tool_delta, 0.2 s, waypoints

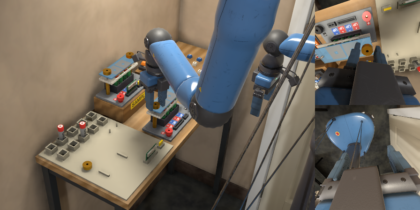R 363 777 1067, 0 100 0, 58 0 82, 94. L 18 770 1045, 0 100 1, -83 0 -56, 35. Base. Camera 876, 2 60 80, 100 -3 0

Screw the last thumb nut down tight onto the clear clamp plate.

R500500500 L500500493500500500500
